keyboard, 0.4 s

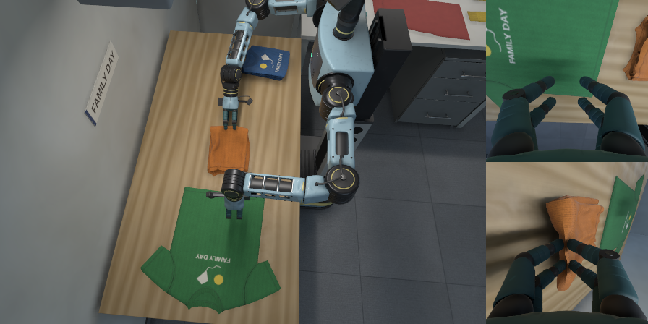R -55 1183 748, -3 76 -65, -3 -65 -76, 1, tips 18 -10 129, 19 7 128, -19 9 129, -19 -8 129. L -29 1111 369, 0 100 0, 5 0 100, 35, tips 19 26 131, 19 -25 131, -19 -25 131, -19 25 131. Base. Camera 2039, 0 90 44, 100 0 0

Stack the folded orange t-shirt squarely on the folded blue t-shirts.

R> a2 r30 s15 i2 x1
